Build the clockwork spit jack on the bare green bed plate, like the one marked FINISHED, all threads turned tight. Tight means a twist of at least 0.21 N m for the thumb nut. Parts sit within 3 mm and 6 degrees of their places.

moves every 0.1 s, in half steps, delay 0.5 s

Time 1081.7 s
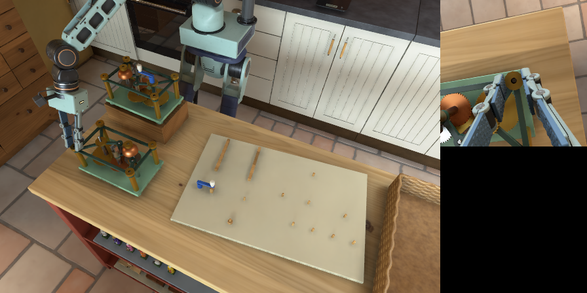C550 R387685406484594470412500547025e450585490

R502500496498558500500
R502500498498520502513
R504500498498498502500
R502500498498484500500
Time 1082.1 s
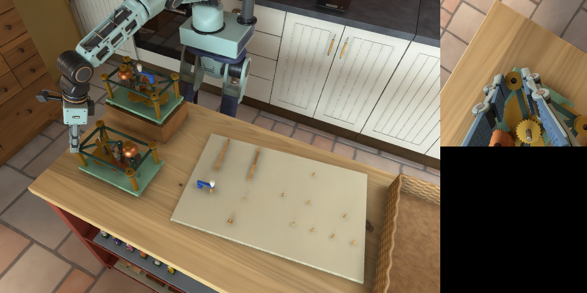C550 R388685405468594492474500596025e465594478

R500500500500452500500
R498500504500416500500
R499498506500398500500
R497500506500394500500
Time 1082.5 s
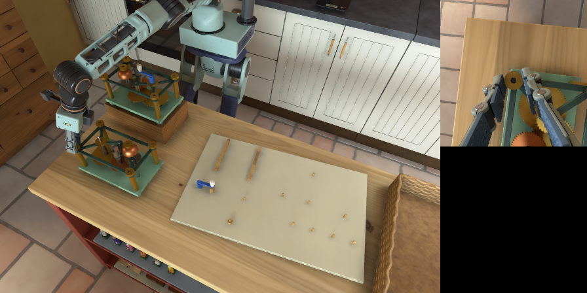C550 R388685405467594503508499600031e462608474

R498502504500394500500e434454551
R496500504500392500500
R496500502500392500500
R494498501500396500500
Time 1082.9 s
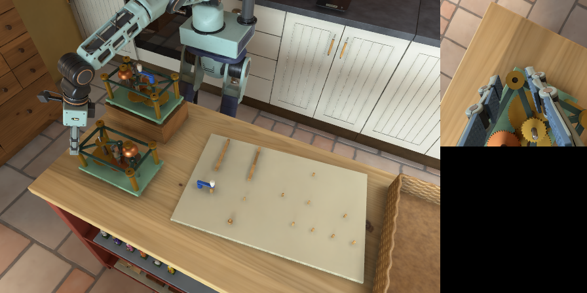C550 R388685406470594484453500588038e464592479

R494500501500400498500
R494502499500406498500
R496504500500428498500
R498502502500464500500
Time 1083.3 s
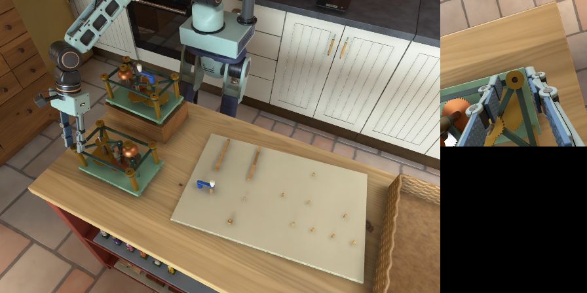C550 R388685406491594467404500527038e448586490

hold
hold
R500502500
hold
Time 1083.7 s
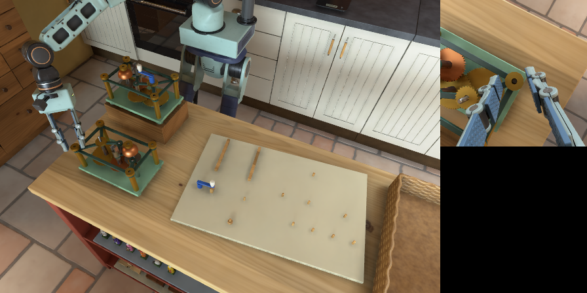C550 R387685406512594468406501465038e436597493

R500500500500500500477
R500500500500502500500
R500502500500508500500
R502500500500540500500
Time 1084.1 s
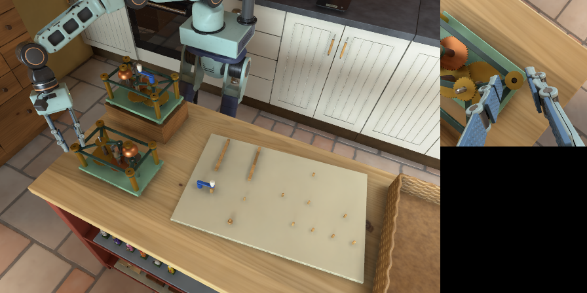C550 R386685406515594469410501457038e433603493

R504500500500576498500
R506500499500596498500e570422490
R506500499500604498500
R506500499500610498500
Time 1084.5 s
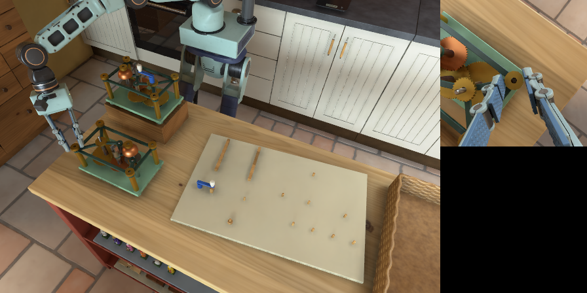C550 R386685406515594469409501458028e433603493

R506500497502606498500
R504500496502606498500
R505500494500610498500
R505498494500604500500
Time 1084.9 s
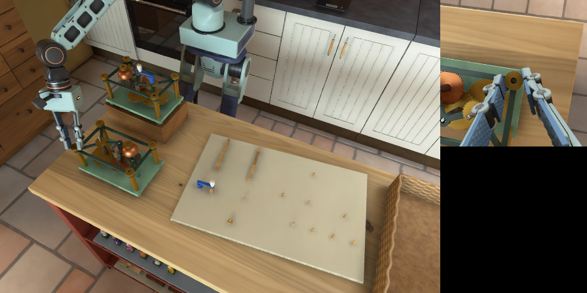C550 R387685406491594467404501527027e447586491

R503498494500596500500
R502498496500576502500
R502498498498538502500
R502498498498508500511
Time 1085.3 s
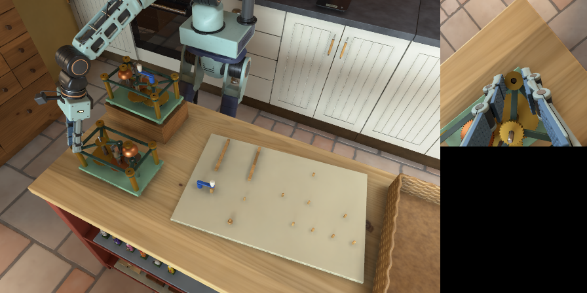C550 R388685406472594482445500584027e461588482

R502498498498490500500
R502498500498468500500
R502500502500434500500
R500500504500406500500e507416531
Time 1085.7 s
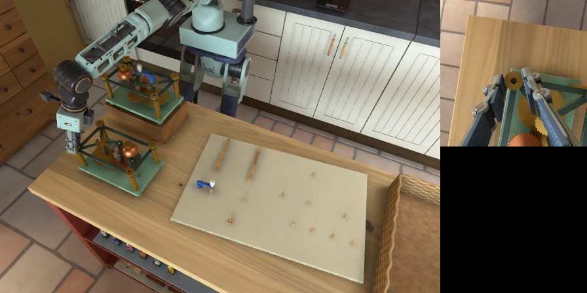C550 R388686405467594503507499600027e463608474

R497500506500396500500
R495500506500392500500
R496500504500392500500
R496500502500394500500
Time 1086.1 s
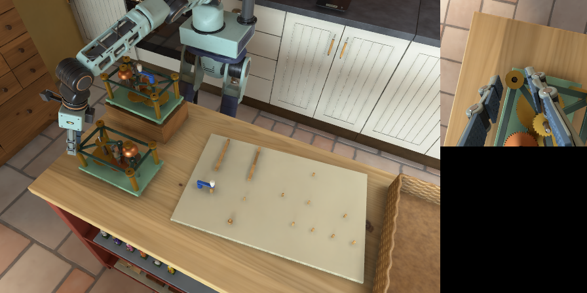C550 R388685405467594496490500599038e465603474

R496500502500394500500
R496500502500396498500
R494500501500404498500
R494502499500412498500
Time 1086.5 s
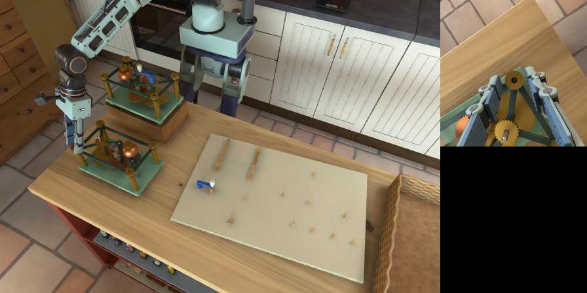C550 R388685406482594472416500554038e455586486

R498502502498446498500
R500504502498482500477
hold
R500500500500508500500
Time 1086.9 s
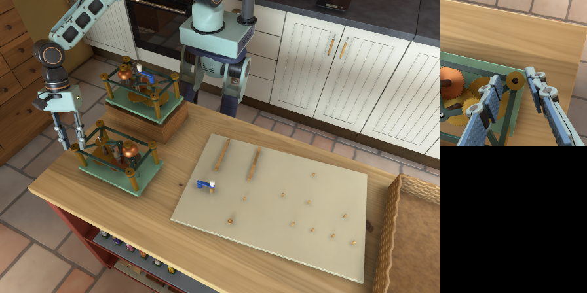C550 R387685406507594467402501480038e437595493

R502502500502540498500
R504502500502576500500
R506502501500596500500e572418490
R506502501500604498500
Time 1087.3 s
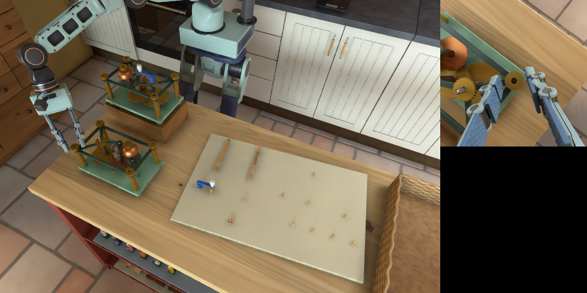C550 R387685406515594469410500457029e433603493

R506500499502608498500
R506500499502608496500
R506500497500610498500
R504500496500610498500
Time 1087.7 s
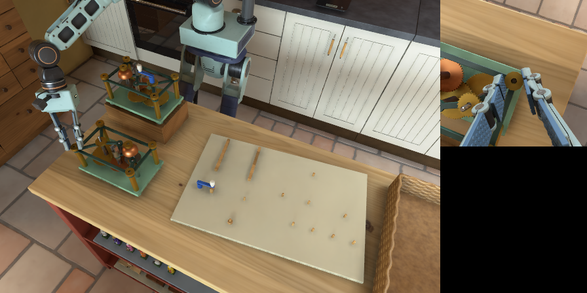C550 R387685406498594465400500506027e443589493

R504500496500602498500
R503498494498596500500
R502498496498578502500
R502498498498538502500
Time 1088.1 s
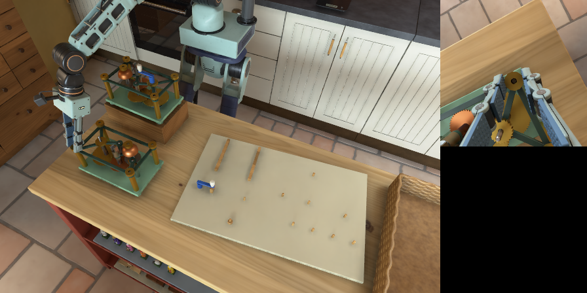C550 R387685406476594476429500571027e457586485

hold
hold
R502500500500492500513
R502500500500478500500
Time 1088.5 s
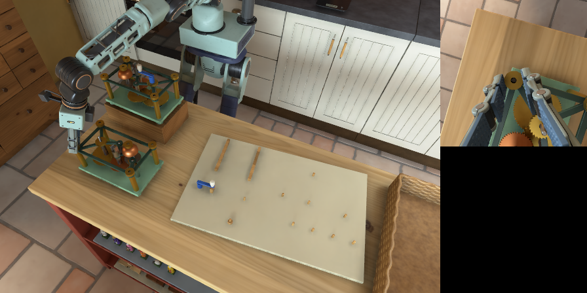C550 R388685405467594502504499600026e464606474

R500500500498444500500
R500500502498412500500
R499498506500398500500e483420540
R497500506500394500500
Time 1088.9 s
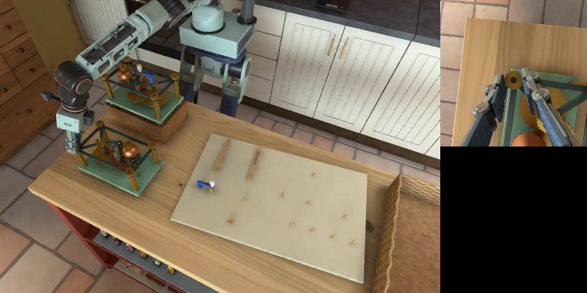C550 R388685405467594503507500600025e463608474

R498500504500394500500
R496498502500394500500
R494500501500392500500
R494500501500394500500
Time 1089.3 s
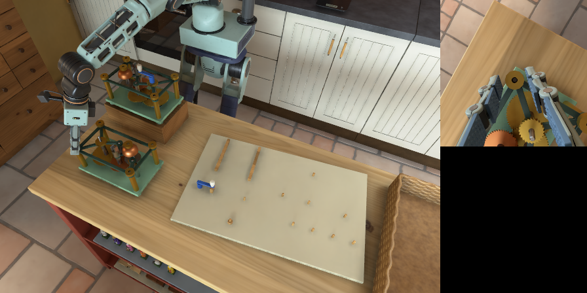C550 R388686406470594486459500591038e466595477

R494500499500400500500
R494500499500406498500
R496502502500436498500
R498504504500474500477
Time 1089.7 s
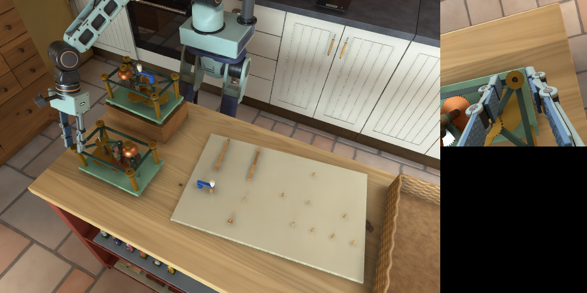C550 R387685406492594467403500523038e447587491

hold
R502500500500504500500
R500502498500532498500
R504502500500570498500
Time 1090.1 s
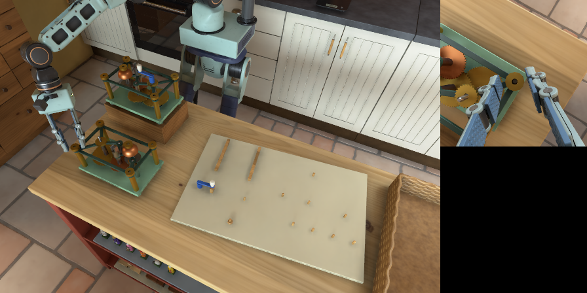C550 R386685406513594469407501462038e435599493

R506502499500594500500e569414492
R506502499500604498500
R506502499500608498500
R506502497502610498500
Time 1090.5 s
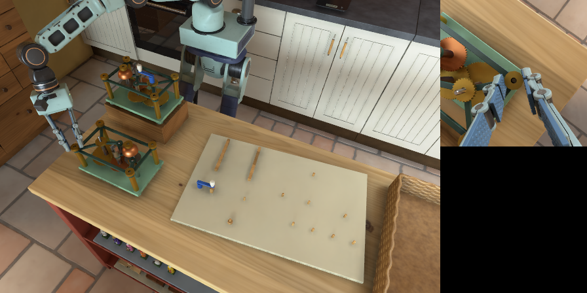C550 R386685406512594468406501466027e434599493

R504502496500610496500
R505500494500610498500
R505500494500604498500
R503500494500596500500
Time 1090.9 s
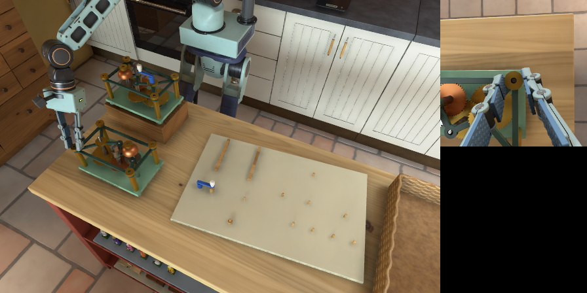C550 R387685406489594467405500531027e446586491

R503500494500584502500
R502500496498548502500
R502500498498514500511
R502500498498494500500
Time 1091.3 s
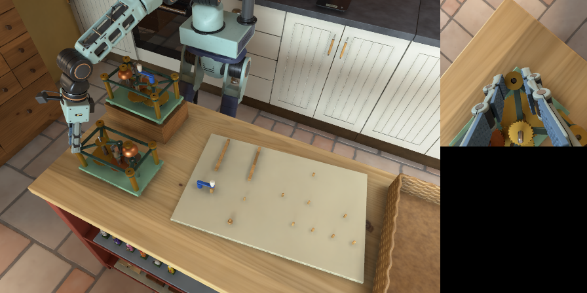C550 R388685406469595490468500595027e465595477

R502500500498476500500
R500498502500440500500
R500500504500408500500e513414528
R500500504498396500500
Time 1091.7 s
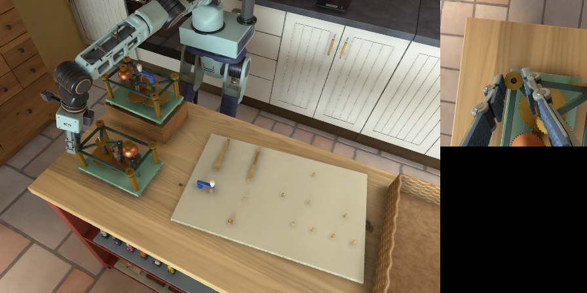C550 R388686405467594503508499600027e463608474

R497500506500396500500
R496500504500394500500
R496500504500392500500
R496500502500394500500
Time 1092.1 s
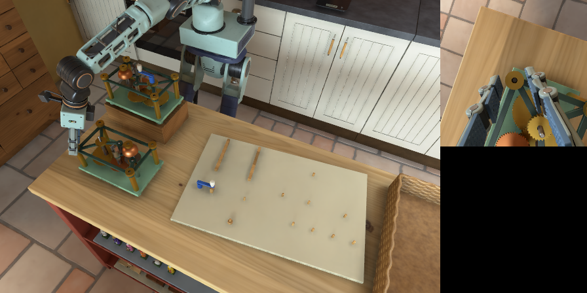C550 R388686405469594489466500594038e466595477

R494500501500394500500
R494500501500402498500
R494502499500410498500
R498502500498438500500
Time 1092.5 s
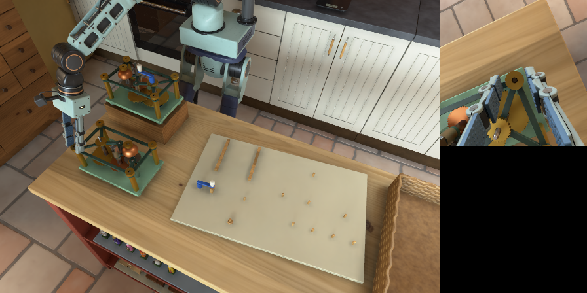C550 R388686406487594469409500541038e451586488

R498504502498476500500
R502500502
hold
R500502500502502500477
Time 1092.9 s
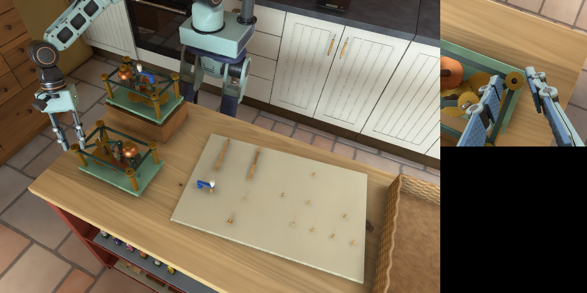C550 R387685406509594467403501475038e438593493

hold
R500500500500504500500
R500500500500530500500
R504500500500566498500
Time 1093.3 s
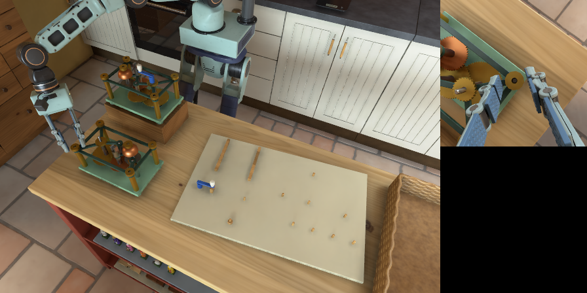C550 R387685406515594469410500457038e433603493

R504500500500590500500
R506500499500602498500e583438477
R506500499500608498500
R506500499502610498500
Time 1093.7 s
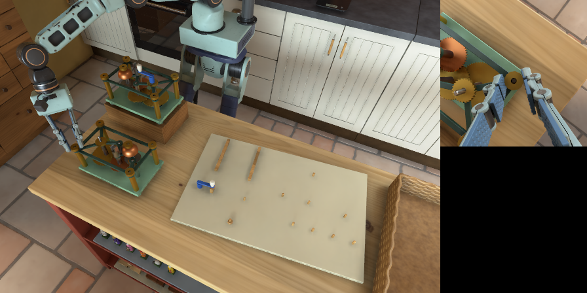C550 R386685406514594469408501461027e433602493

R506500497502608498500
R504500496500608498500
R504498496498604498500
R503498494500600500500
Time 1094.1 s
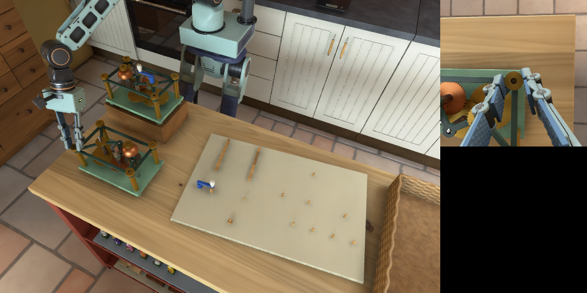C550 R387686406490594467405500530027e446587491

R501498494500586500500
R500498496498554502500
R500498498496518502513
R500498500498498500500
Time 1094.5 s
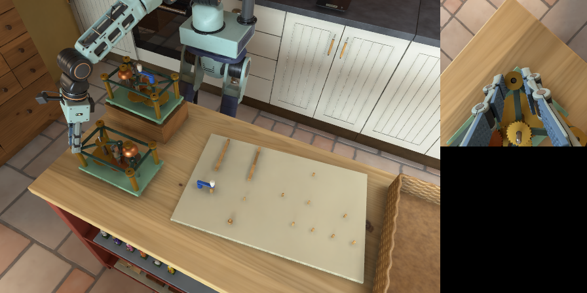C550 R388686406469594489467500594026e466595477

R500498500498482500500
R500502502498446500500
R502500502498412500500
R499498506500398500500
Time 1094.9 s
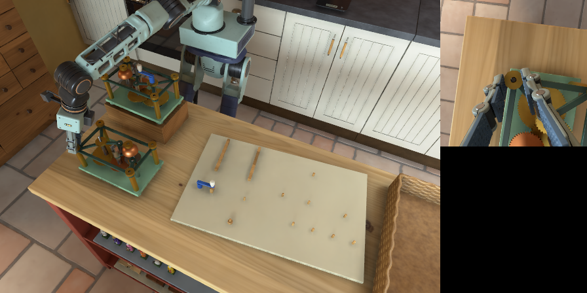C550 R388686405467594503506499600025e463608474

R495500506500396500500
R496502504500392500500
R496500502500392500500
R496498502500394500500e415512543
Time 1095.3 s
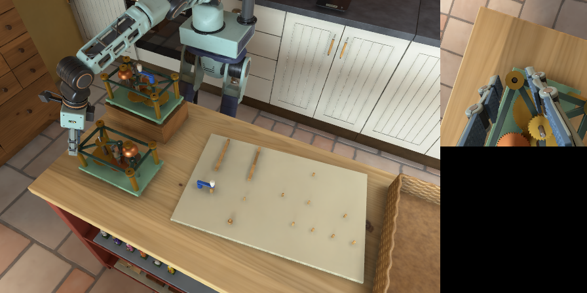C550 R388686405469594489468500595039e466595477

R494498501498396500500
R496500500498402498500
R494502499500408498500
R496502502500434500500
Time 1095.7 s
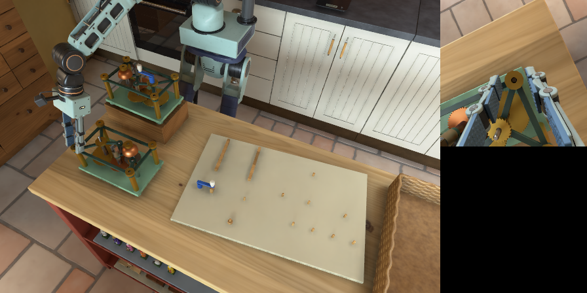C550 R388686406483594471414500551038e456586486

R498502502500472500477
R502500500
R502502500500504500500
R502502500500524500500
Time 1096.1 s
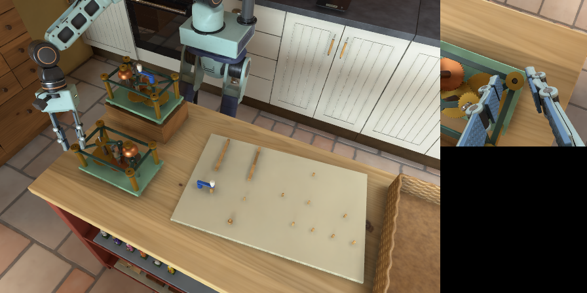C550 R387685406509594467403501477039e438593493

R504502500500556500500
R504502500500576498500
R504502500500582498500
R504500500502584498500
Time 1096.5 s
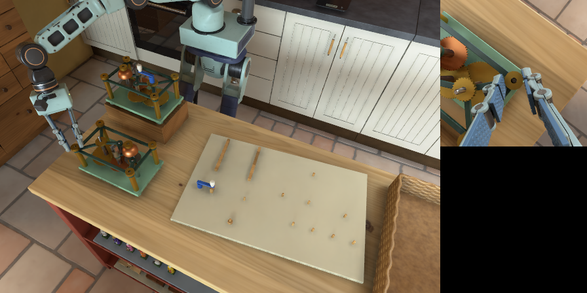C550 R386685406515594469410501457028e433604493

R504500500502584498500e574478466
R504500500500566498500
R502500498500532498500
hold
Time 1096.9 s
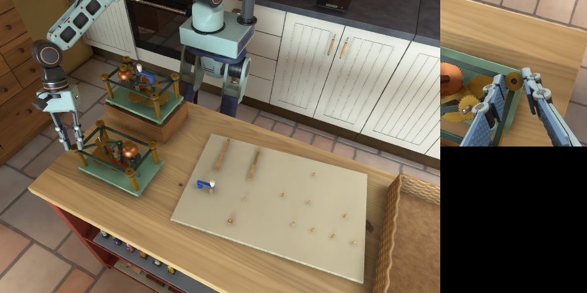C550 R387685406500594465400500499026e439591494

hold
hold
R502500500498502500510
hold
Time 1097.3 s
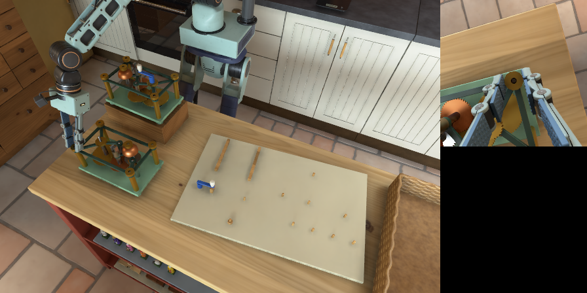C550 R387686406483594470412500548027e454585488

hold
hold
hold
R500486500
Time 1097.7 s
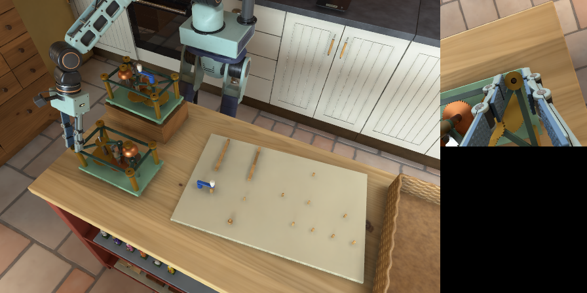C550 R387686406484594470413500549027e454586487

R500466500502500498495
R512446497502494500500
R531438495506484503500
R562446489510470503500
R591460482513456506500
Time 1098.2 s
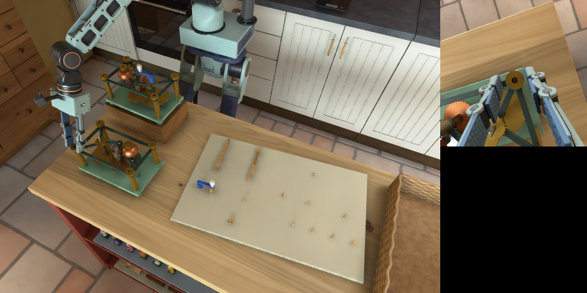C550 R388685406484594470413501549037e454584488

R607478480515448506500
R615490478515444506500
R615504478516442504500
R615510478514442502500
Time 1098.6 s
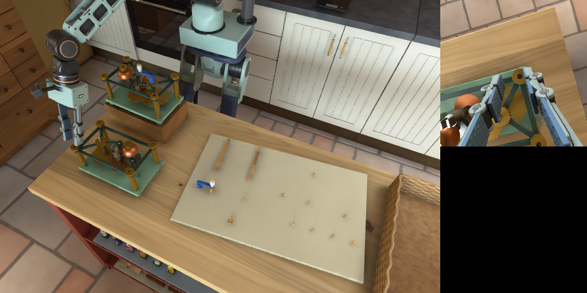C550 R392673405485595471409498541032e458579490

R613516478512442501500
R611520478510442501500
R615528478510442499500
R611532478510444499500e531528473
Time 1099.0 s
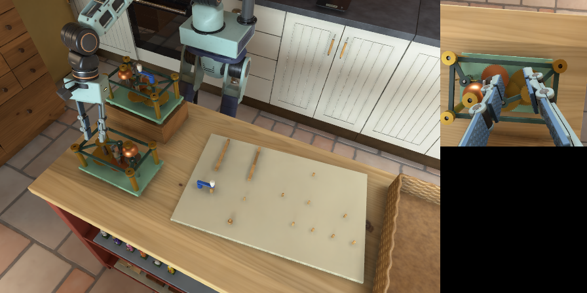C550 R416669400492597477400492502032e466576489

R609536478508444499500
R609540478506444497500
R605548481505446494500
R603556481505448494500
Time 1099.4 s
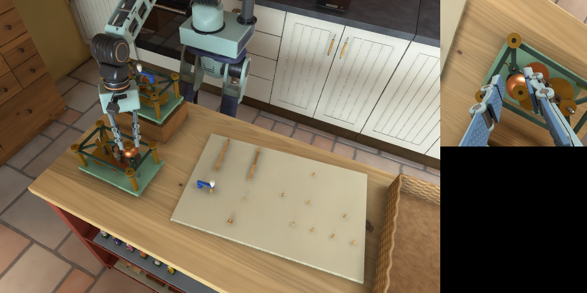C550 R439672396498599483408492462032e471577486

R589564482502454496500
R576574484500462496500
R551566490500474496500
R525548495500488498500
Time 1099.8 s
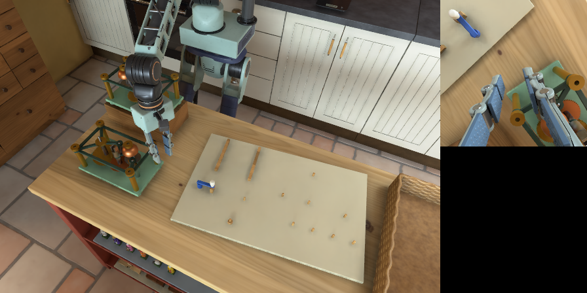C550 R463680391505599490432496426032e477584480

R506524499
R500508500
hold
hold
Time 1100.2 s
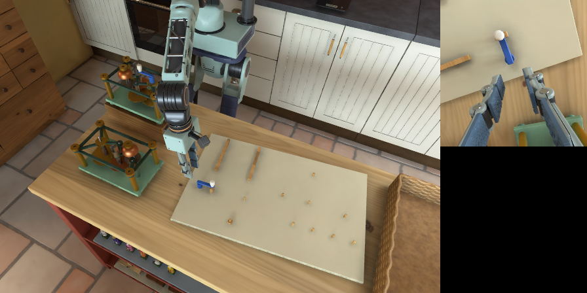C550 R483694387511599496462500407032e482596473

R500502500
R502508498500498500500
R502518498
R502532498500500498500
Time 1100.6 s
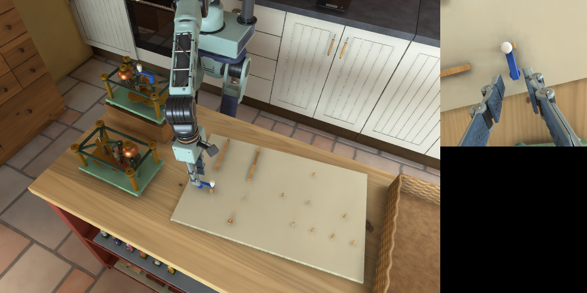C550 R486701386512599497467501405032e482601472

R500540498
R500538498
R500524498
R500512500
hold
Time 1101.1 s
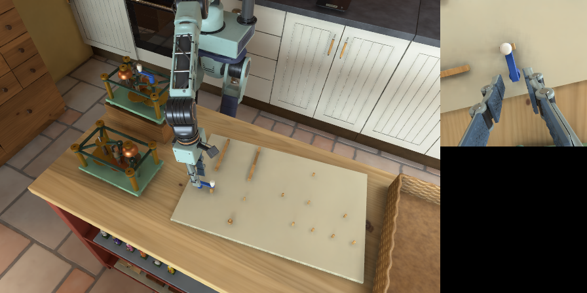C550 R487703386512599497468501405032e482603471

hold
R500500500500500500468
hold
hold
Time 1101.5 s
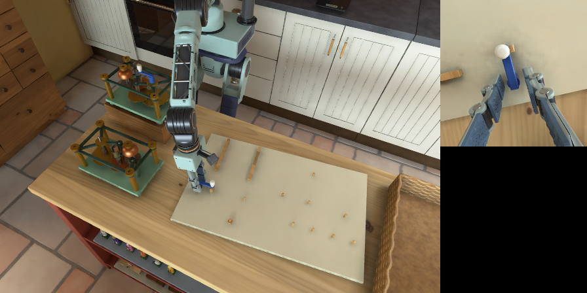C550 R487711386513599497468501405032e482608470

hold
hold
hold
hold
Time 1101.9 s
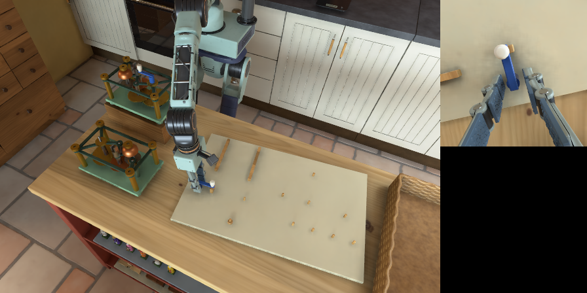C550 R487711386513599497468501405022e482608470

hold
R500478500
R498452502
R489422505
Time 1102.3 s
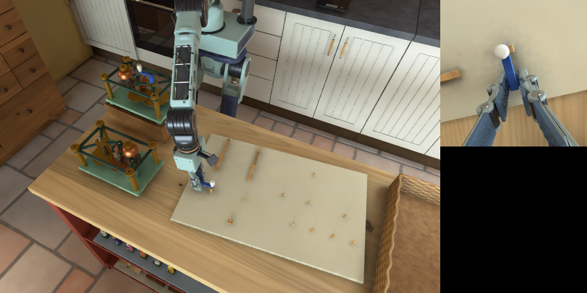C550 R487711386513599497468501405017e482608470

R477402508
R454400515500502500500
R433410523
R416428529502504500500
R404442530502506500500
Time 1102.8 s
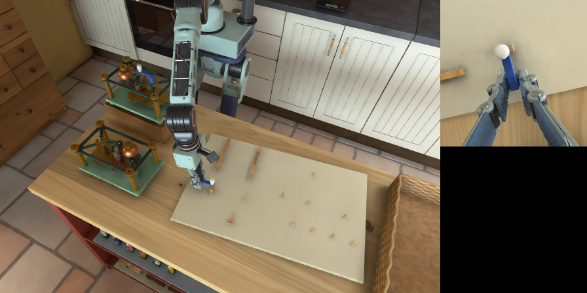C550 R487706386513599497468501405017e482604471

R398456533
R394464535500504500500e459478524
R392472534500506500500
R392478534502506500500
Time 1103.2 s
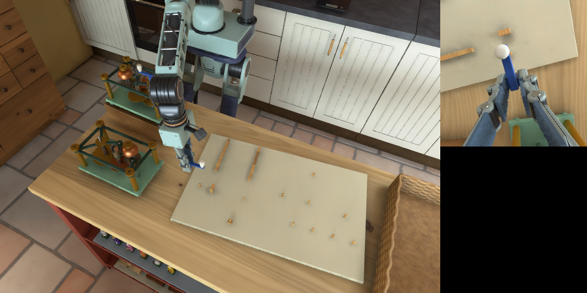C550 R477685389512599496467500406017e477591476

R390484534502504500500
R390492534500504500500
R390498534500506502500
R387502536500506502500
